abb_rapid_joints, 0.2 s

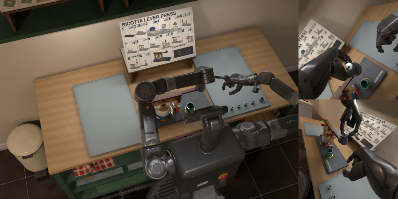R joints 65 103 -66 120 136 -44 -37, 352 -327 181, 1 37 -93, 76 60 25, 15, tips 15 26 124, 15 69 125, 7 43 74, -10 41 66, -22 39 60. L joints 113 -7 -90 87 74 -78 72, 417 -197 243, 0 4 -100, -90 44 2, 24, tips 16 -26 125, 24 -65 125, 6 -66 125, -10 -41 66, -21 -40 59. Torso joints 258. Base. Camera -410 425 1708, 48 -19 -86, -35 -94 1
T_ROB_R: MoveAbsJ [64.6,102.5,-65.8,120.1,135.9,-43.7,-37.0], vmax, fine, tool0;
T_ROB_R: g_MoveTo 15.1;
T_ROB_R: Set_thumb [15.4,25.9,123.9];
T_ROB_R: Set_index [15.3,68.8,125.1];
T_ROB_R: Set_middle [6.6,43.3,73.8];
T_ROB_R: Set_ring [-9.9,40.6,66.5];
T_ROB_R: Set_little [-21.5,38.8,59.9];
T_ROB_L: MoveAbsJ [113.2,-7.4,-89.8,87.5,74.2,-78.0,71.9], vmax, fine, tool0;
T_ROB_L: g_MoveTo 24.3;
T_ROB_L: Set_thumb [16.0,-26.5,124.6];
T_ROB_L: Set_index [23.6,-65.2,125.4];
T_ROB_L: Set_middle [6.4,-66.5,125.3];
T_ROB_L: Set_ring [-9.9,-40.6,65.9];
T_ROB_L: Set_little [-21.0,-39.5,59.3];
Set_torso [258.3];
Set_base [0.0,0.0,0.0];

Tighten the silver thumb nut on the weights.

T_ROB_R: MoveAbsJ [64.6,102.5,-66.1,119.9,136.1,-43.6,-37.3], vmax, fine, tool0;
T_ROB_R: g_MoveTo 15.2;
T_ROB_R: Set_thumb [15.5,25.9,123.9];
T_ROB_R: Set_index [15.3,68.4,125.1];
T_ROB_R: Set_middle [6.5,43.4,74.0];
T_ROB_R: Set_ring [-10.0,40.7,65.9];
T_ROB_R: Set_little [-21.1,39.3,59.5];
T_ROB_L: MoveAbsJ [108.1,-1.9,-86.4,87.0,81.2,-66.1,39.0], vmax, fine, tool0;
T_ROB_L: g_MoveTo 7.0;
T_ROB_L: Set_thumb [16.5,-47.4,118.1];
T_ROB_L: Set_index [22.6,-58.0,122.9];
T_ROB_L: Set_middle [5.8,-56.2,121.8];
T_ROB_L: Set_ring [-9.9,-40.6,63.5];
T_ROB_L: Set_little [-21.0,-39.5,57.3];
Set_base [0.1,0.1,0.0];
